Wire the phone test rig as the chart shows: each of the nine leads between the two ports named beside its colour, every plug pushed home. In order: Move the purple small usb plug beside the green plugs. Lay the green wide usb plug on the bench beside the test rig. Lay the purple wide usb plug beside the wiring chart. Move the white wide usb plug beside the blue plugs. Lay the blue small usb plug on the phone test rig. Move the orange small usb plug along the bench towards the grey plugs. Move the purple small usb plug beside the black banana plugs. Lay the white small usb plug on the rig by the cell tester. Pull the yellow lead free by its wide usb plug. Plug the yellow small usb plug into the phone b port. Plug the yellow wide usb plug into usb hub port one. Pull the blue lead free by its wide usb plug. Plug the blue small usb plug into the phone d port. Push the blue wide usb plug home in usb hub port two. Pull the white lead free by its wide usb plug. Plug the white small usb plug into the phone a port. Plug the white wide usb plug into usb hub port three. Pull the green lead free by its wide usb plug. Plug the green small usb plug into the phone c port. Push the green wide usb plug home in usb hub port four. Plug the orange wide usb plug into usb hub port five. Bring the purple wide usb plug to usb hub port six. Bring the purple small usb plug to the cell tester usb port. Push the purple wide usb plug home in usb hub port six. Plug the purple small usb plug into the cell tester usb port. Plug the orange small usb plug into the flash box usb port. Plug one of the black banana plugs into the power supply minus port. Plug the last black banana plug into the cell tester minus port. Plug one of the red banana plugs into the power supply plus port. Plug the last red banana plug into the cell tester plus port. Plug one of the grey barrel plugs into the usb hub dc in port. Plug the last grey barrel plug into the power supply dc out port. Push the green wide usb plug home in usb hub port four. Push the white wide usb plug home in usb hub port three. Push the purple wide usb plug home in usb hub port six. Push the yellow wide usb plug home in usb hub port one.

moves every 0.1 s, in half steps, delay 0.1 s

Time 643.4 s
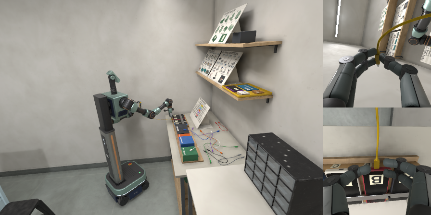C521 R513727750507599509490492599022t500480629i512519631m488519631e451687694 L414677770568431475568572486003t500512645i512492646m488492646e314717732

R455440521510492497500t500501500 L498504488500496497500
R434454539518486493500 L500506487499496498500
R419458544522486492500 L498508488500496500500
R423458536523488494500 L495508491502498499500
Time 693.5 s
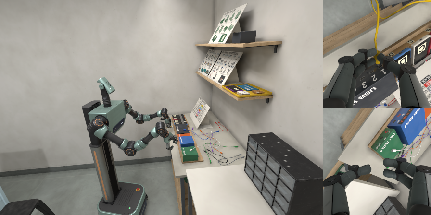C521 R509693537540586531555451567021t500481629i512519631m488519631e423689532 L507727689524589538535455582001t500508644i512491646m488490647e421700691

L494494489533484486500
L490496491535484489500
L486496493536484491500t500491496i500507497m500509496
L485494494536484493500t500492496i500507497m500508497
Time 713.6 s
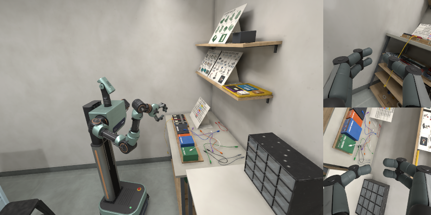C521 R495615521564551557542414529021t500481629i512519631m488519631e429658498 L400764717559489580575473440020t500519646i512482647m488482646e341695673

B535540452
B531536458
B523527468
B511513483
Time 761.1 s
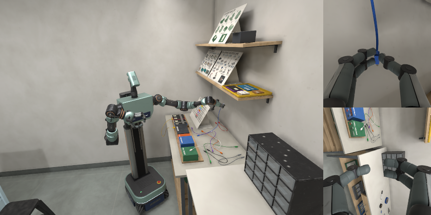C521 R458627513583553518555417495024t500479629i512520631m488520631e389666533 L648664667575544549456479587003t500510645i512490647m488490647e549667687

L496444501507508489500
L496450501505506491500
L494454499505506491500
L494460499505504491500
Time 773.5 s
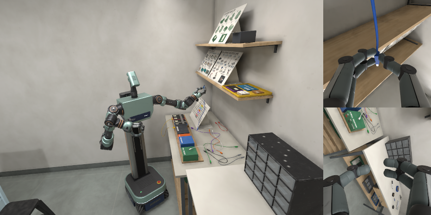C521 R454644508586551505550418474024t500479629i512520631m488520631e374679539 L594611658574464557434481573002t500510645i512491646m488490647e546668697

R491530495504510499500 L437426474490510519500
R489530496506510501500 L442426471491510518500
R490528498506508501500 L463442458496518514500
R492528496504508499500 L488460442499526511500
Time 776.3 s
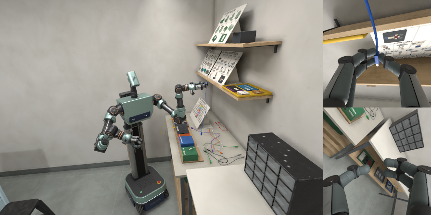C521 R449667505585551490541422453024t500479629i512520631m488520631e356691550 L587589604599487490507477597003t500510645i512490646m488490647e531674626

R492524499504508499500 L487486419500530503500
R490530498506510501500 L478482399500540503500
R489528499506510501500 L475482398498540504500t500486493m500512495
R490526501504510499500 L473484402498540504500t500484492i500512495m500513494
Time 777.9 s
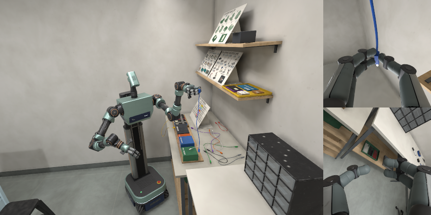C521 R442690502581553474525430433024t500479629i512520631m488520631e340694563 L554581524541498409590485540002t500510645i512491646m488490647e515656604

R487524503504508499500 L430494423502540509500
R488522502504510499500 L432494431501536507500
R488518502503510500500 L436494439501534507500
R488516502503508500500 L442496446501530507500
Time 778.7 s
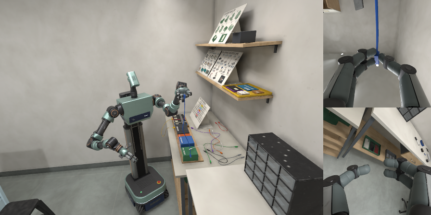C521 R437699501578554468517433427024t500479629i512520631m488520631e334693568 L526579496495502400600496494002t500510645i512490646m488490647e509642599

R494508502502504499500 L465494474499516506500
R495506504502504499500 L471494477498514504500
R495504504503504500500 L477494482498512504500
R497502503 L484496487498508504500
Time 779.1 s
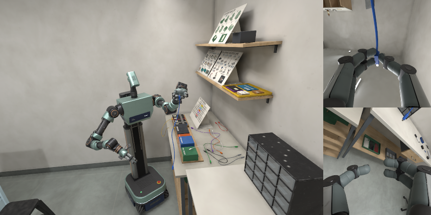C521 R436701501577554466513434426024t500479629i512520631m488520631e332693569 L519578490483501401599499483003t500510645i512490646m488490647e507636598

R497500503 L489494493498506501500
hold
R500498503
L499498506
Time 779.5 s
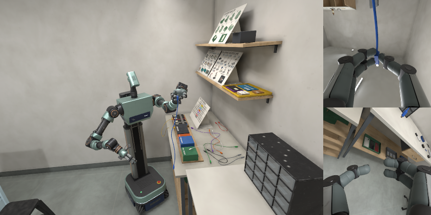C521 R435702501577554466513435425024t500479629i512520631m488520631e331692569 L517578487479500402598500479003t500510645i512490646m488490647e507633598

hold
hold
hold
hold
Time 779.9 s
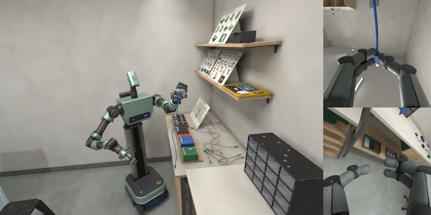C521 R435702501577554466513435425024t500479629i512520631m488520631e331693569 L517578488479500402598500479003t500510645i512490646m488490647e507633598

R501496504 L501496507
hold
L502498506
hold
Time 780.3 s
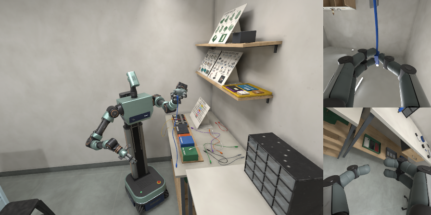C521 R435702501577554466513435425024t500479629i512520631m488520631e332693569 L517578488479500402598500479003t500510645i512490646m488490647e507633598

hold
hold
hold
hold
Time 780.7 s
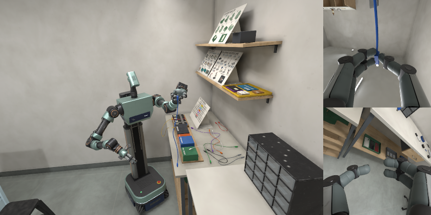C521 R435702501577554466513435425024t500479629i512520631m488520631e332693569 L517578488479500402598500479003t500510645i512490646m488490647e507633598

B500500501
B498500505
B496500512
B493500519
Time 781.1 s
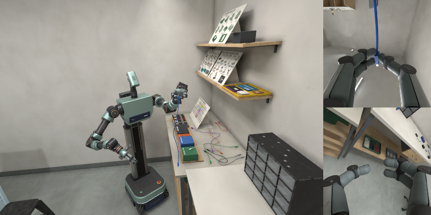C521 R437702501577555467514435425024t500479629i512520631m488520631e332693569 L518578489480500402598500480003t500510645i512490646m488490647e507633598

B490499526
B487499533
B485499540
B483500546
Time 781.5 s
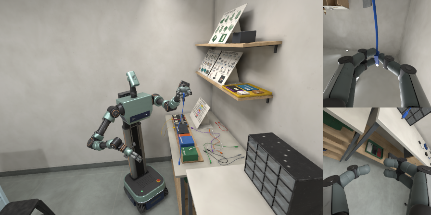C521 R446702507580554473520435427024t500479629i512520631m488520631e336693566 L529578501488500401599500488003t500510645i512490646m488490647e508633608

B480499553
B479499558
B477498564
B475498568
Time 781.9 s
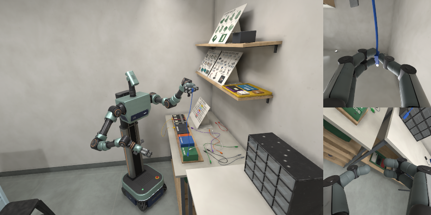C521 R465702521583554486531435431024t500479629i512520631m488520631e345693562 L547578528504500400600500504003t500510645i512490646m488490647e510633629

B473498572
R497498503 B472498577
B472498578
B470497583
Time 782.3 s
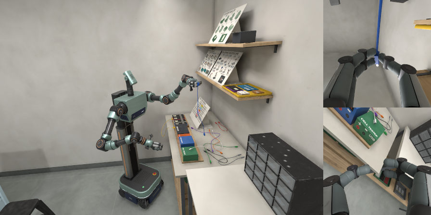C521 R484702543584554504545435439024t500479629i512520631m488520631e359693557 L563578568525500403597500525003t500510645i512490646m488490647e506633657

B468497585
B468497587
B468497588
B468497587
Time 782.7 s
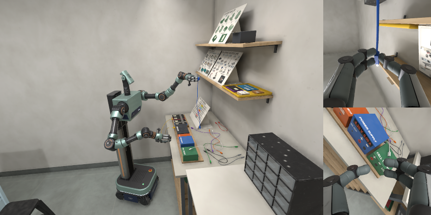C521 R502702573580555525559435452024t500479629i512520631m488520631e376693556 L572578617549500413587500549003t500510645i512490646m488490647e494633689

B468497585
B468497588
B469497586
B471498581
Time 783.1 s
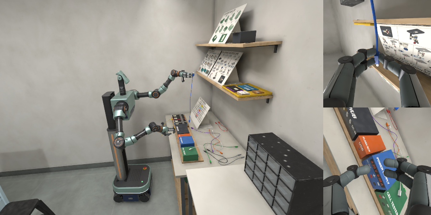C521 R510702608571555544569435469024t500479629i512520631m488520631e393693559 L567578668569500428572500569003t500510645i512490646m488490647e474633718

B471498579
B472498575
B473498574
B475498568
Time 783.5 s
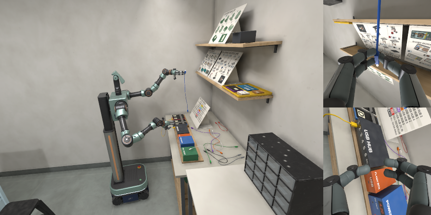C521 R511702640559555559575435486024t500479629i512520631m488520631e408693566 L553578711584500446554500584003t500510645i512490646m488490647e449633739

B477498564
B479498558
B481499553
B483499546
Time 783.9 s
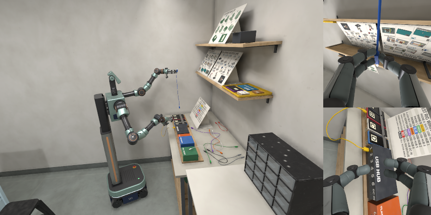C521 R506702665547555569576435499024t500479629i512520631m488520631e419693574 L534578743592500462538500592003t500510645i512490646m488490647e426633752

B485499541
B487499533
B490500527
B492500520
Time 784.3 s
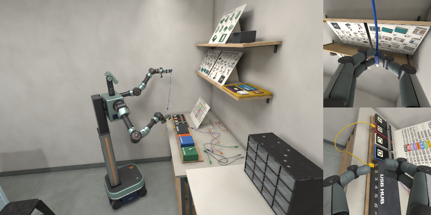C521 R500702679539555574576435508024t500479629i512520631m488520631e425693580 L519578760596500472528500596003t500510645i512490646m488490647e411633757

B496500513
hold
hold
hold
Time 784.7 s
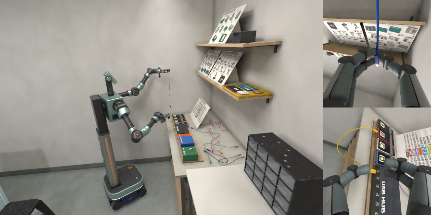C521 R499702684537555575575435510024t500479629i512520631m488520631e427693583 L515578765597500476524500597003t500510645i512490646m488490647e405633759

hold
hold
hold
hold
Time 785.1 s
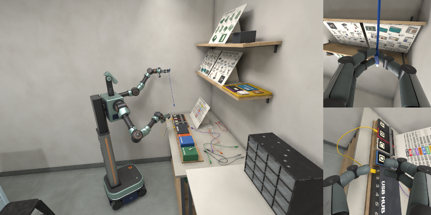C521 R499702684537554575575435510024t500479629i512520631m488520631e427693582 L515578764597500475525500597003t500510645i512490646m488490647e405633759

hold
hold
hold
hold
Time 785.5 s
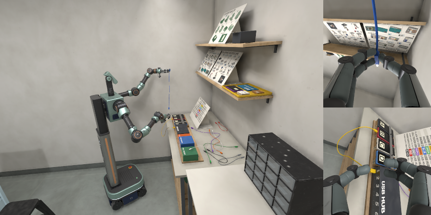C521 R499702684537554575575435510024t500479629i512520631m488520631e427693582 L516578764597500475525500597003t500510645i512490646m488490647e405633759

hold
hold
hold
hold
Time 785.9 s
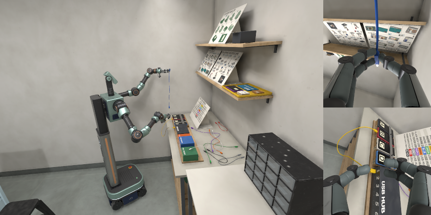C521 R499702684537554575575435510024t500479629i512520631m488520631e427693582 L515578764597500475525500597003t500510645i512490646m488490647e405633759

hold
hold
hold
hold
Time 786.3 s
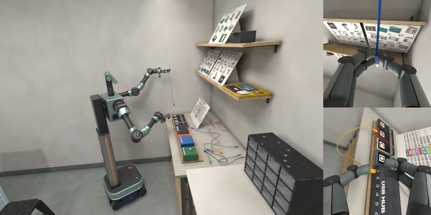C521 R499702684537554575575435510024t500479629i512520631m488520631e427693582 L515578764597500475525500597003t500510645i512490646m488490647e405633759

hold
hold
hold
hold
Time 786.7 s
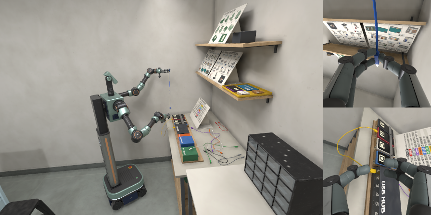C521 R499702684537554575575435510024t500479629i512520631m488520631e427693582 L515578764597500475525500597003t500510645i512490646m488490647e405633759

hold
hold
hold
R499496521509502511500
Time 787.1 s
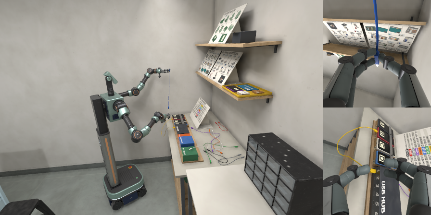C521 R499702684537554575575435510024t500479629i512520631m488520631e427693582 L515578764597500475525500597003t500510645i512490646m488490647e405633759

R500496544519502523500 L493496501
R503496560525502526500 L493498504500498500500
R507494565525502526500 L494498505
R511492569523500525500 L494498502
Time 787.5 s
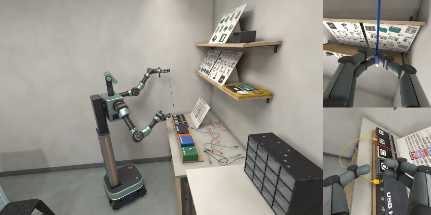C521 R500701693530549582584446501024t500479629i512520631m488520631e427700593 L515578765597500476524500597003t500510645i512490646m488490647e405633759

R513490575526500525500 L493496501
R517488580526500525500 L491498502
R521488584526500525500 L491496502500498500500
R522488589525500524500
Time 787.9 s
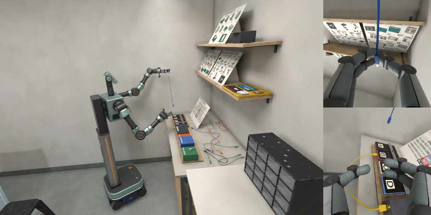C521 R503699709522538590593464493024t500479629i512520631m488520631e428707613 L514578765597500476524500597003t500510645i512490646m488490647e405634759

R523488593526500525500 L493498501
R522486596525502526500
R521486600525502526500 L493498501499498498500
R516482601525502526500 L493496501
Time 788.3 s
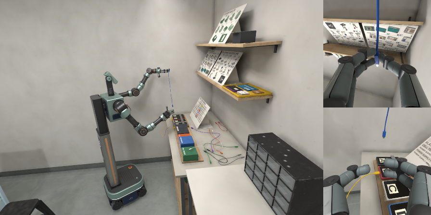C521 R508697730516524596598484488024t500479629i512520631m488520631e432706634 L514577765597501477523500597003t500510645i512490646m488490647e405634759

R513482593520502525500
R506486557513502515500 L494496499
R501494520
hold
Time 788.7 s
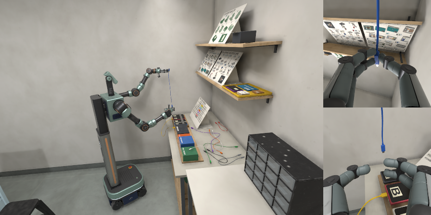C521 R511694746514514598599500486024t500479629i512520631m488520631e435701649 L514577766598500478522500598003t500510645i512490646m488490647e406635759

hold
hold
R497498500
hold
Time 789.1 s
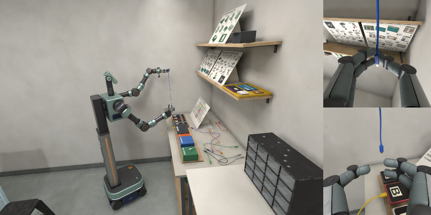C521 R511694745514514598599500486024t500479629i512520631m488520631e434701649 L514577766598500478522500598003t500510645i512490646m488490647e405635759

L497498500
L497498500
hold
hold
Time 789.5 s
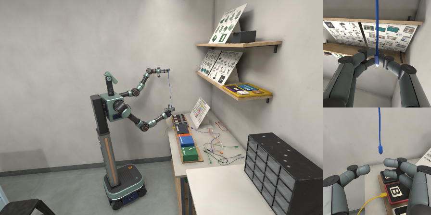C521 R511694745514514598599500486024t500479629i512520631m488520631e434701649 L514577766598500478522500598003t500510645i512490646m488490647e405635759

hold
hold
hold
hold
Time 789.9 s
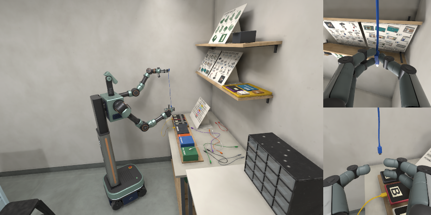C521 R511694745514514598599500486024t500479629i512520631m488520631e434701649 L514577766598500478522500598003t500510645i512490646m488490647e405635759

hold
hold
hold
hold
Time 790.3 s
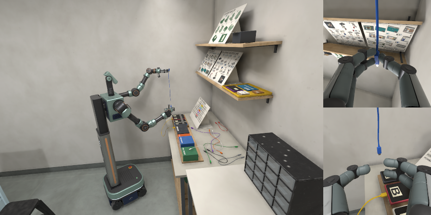C521 R511694745514514598599500486024t500479629i512520631m488520631e434701649 L514577766598500478522500598003t500510645i512490646m488490647e405635759

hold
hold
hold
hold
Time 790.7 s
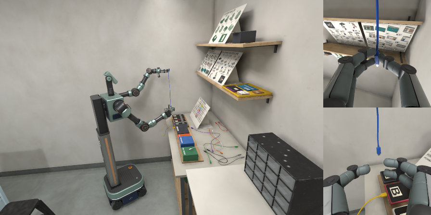C521 R511694745514514598599500486024t500479629i512520631m488520631e434701649 L514577766598500478522500598003t500510645i512490646m488490647e405635759

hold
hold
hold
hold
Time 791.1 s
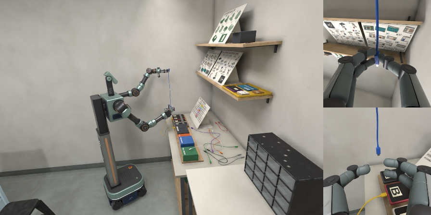C521 R511694745514514598599500486024t500479629i512520631m488520631e434701649 L514577766598500478522500598003t500510645i512490646m488490647e405635759

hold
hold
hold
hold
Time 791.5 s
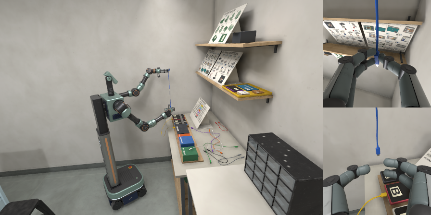C521 R511694745514514598599500486024t500479629i512520631m488520631e434701649 L514577766598500478522500598003t500510645i512490646m488490647e405635759

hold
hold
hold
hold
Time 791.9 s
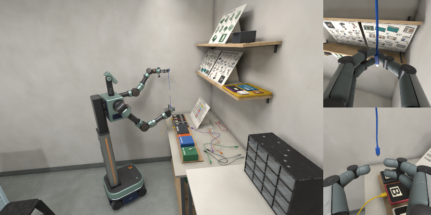C521 R511694745514514598599500486024t500479629i512520631m488520631e434701649 L514577766598500478522500598003t500510645i512490646m488490647e405635759

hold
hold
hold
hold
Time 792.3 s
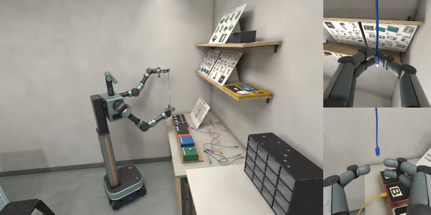C521 R511694745514514598599500486024t500479629i512520631m488520631e434701649 L514577766598500478522500598003t500510645i512490646m488490647e405635759

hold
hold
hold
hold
